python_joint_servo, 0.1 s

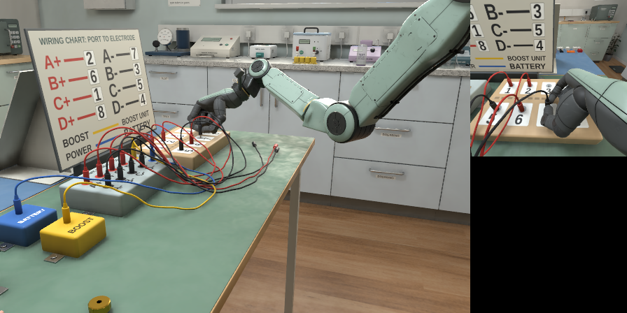R joints 34 33 78 40 -81 -3, 723 -214 775, 15 56 -81, 97 -25 1, 0, tips 23 43 128, 24 68 131, 8 54 75, -14 52 67. Torso joints 463. Base. Camera 235 881 1084, 31 -90 -30, -94 -33 1
arm.servo_j([0.592, 0.573, 1.366, 0.704, -1.410, -0.047])
arm.gripper.move(0.000)
arm.move_thumb(0.023, 0.043, 0.128)
arm.move_index(0.024, 0.068, 0.131)
arm.move_middle(0.008, 0.054, 0.075)
arm.move_ring(-0.014, 0.052, 0.067)
torso.move(0.463)
base.move(0.000, 0.000, 0.000)

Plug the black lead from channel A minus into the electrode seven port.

arm.servo_j([0.591, 0.569, 1.357, 0.704, -1.399, -0.055])
arm.gripper.move(0.001)
arm.move_thumb(0.025, 0.051, 0.125)
arm.move_index(0.026, 0.061, 0.127)
